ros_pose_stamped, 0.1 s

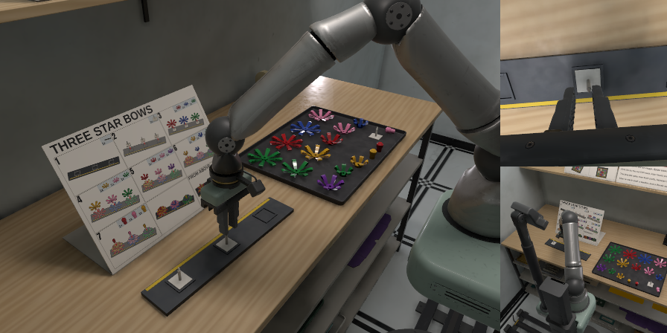R 492 333 865, 0 0 -100, 8 100 0, 20. Camera 50 863 1455, 49 -68 -53, -81 -59 0
pose: {position: {x: 0.4915, y: 0.3333, z: 0.8649}, orientation: {x: -0.039, y: -0.999, z: -0.002, w: 0.002}}
gripper: {position: 0.0197}

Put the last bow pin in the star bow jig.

pose: {position: {x: 0.4891, y: 0.2972, z: 0.8919}, orientation: {x: -0.039, y: -0.999, z: -0.002, w: 0.003}}
